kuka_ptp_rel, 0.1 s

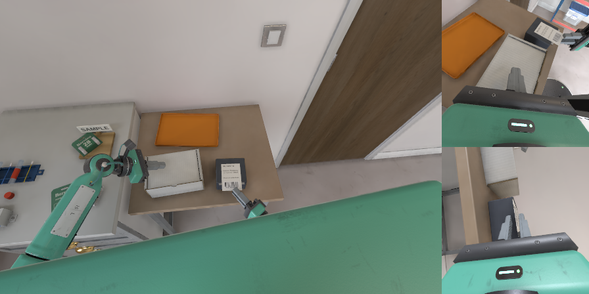R joints -10 36 -55 92 -124 -41 -125, 388 -127 74, 88 47 0, 0 -1 100, 16. L joints 9 31 -27 98 -106 60 -60, 521 130 142, 20 -76 -62, -97 -25 0, 0. Torso joints 881. Base. Head -11 57. Camera 122 -14 838, 53 -11 -84, -20 -98 0

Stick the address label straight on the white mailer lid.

R: PTP_REL {A1 0.55, A2 -0.45, A3 -0.04, A4 -0.53, A5 0.04, A6 0.28, A7 0.11}
L: PTP_REL {A1 0.34, A2 0.84, A3 0.63, A4 -0.35, A5 1.29, A6 0.57, A7 -0.67}
L: GRIP(0.1)
